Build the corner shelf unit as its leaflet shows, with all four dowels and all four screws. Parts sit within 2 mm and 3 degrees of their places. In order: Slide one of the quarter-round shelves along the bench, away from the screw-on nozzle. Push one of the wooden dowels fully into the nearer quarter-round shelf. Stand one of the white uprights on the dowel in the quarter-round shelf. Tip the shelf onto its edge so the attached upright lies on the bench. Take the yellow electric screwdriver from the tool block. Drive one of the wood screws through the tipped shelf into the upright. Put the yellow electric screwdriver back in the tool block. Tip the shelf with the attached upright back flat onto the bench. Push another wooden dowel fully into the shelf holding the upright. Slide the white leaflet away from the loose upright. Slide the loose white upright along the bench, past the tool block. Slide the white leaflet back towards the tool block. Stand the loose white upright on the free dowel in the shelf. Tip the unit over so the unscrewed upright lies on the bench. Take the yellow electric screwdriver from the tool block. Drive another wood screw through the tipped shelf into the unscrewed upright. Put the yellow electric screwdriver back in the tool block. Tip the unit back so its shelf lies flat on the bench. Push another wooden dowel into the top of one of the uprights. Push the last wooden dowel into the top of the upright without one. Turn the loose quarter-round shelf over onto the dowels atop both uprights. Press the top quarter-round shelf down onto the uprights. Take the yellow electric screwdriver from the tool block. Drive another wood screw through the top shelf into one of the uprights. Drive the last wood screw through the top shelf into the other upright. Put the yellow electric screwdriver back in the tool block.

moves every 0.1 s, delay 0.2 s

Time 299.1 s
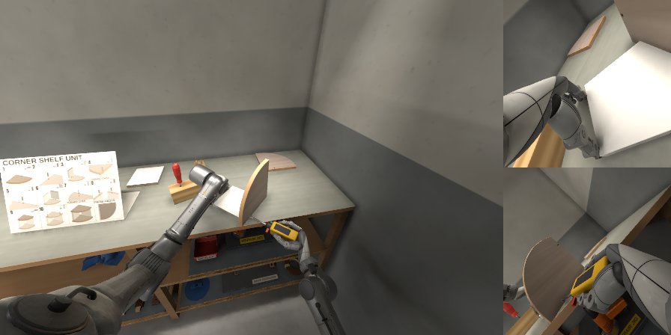C533 R527649365416501554553484583035t514522633i524573635m507574635r488571631e567652230 L460648415488599510458504409101t509508633i524394636m506387635r489387631e424631313 E520533

Rt506548480
Rt506548480 Li504504501
Rt506548480
Rt506548480
Rt506548480
Rt506548480
Rt506548480
Rt506548480
Rt506548480
Rt506548480
Rt506548480
Rt506548480
Rt506548480
Rt506548480 Li504504501
Rt506548480
Rt506548480
Rt506548480
Rt506548480
Rt506548480
Rt506548480 Li504503501
Rt506548480
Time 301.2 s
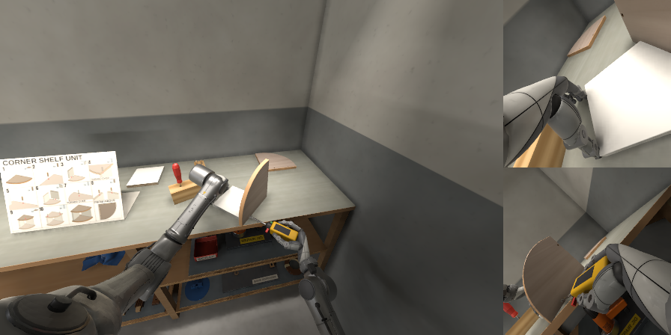C533 R527649365416501554554484583035t514522633i524573635m507574635r488571631e567652230 L460648415488599510458504409101t509508633i525394636m506387635r489387631e424631313 E520533

Rt506548480
Rt506548480
Rt506548480 Li503503500
Rt506548480 Li503502500
Rt506548480
Rt506548480
Rt506548480
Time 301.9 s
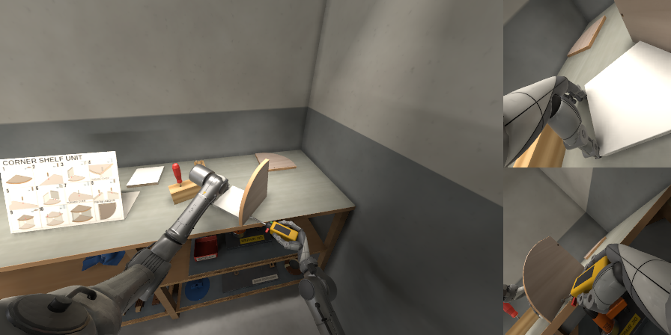C533 R527649365416501554554484583035t514522633i524573635m507574635r488571631e567652230 L460648415488599510458504409101t509507633i525393636m506387635r489387631e424631313 E520533

Rt506548480 Li504503501
Rt506548480 Li503504501
Rt506548480
Rt506548480 Li503506501
Rt506548480 Li503505501
Rt506548480
Rt506548480 Li503505501
Rt506548480
Rt506548480 Li503506502
Rt506548480
Rt506548480 Li503507502
Rt506548480 Li503507501
Rt506548480 Li503506501
Rt506548480 Li503504501
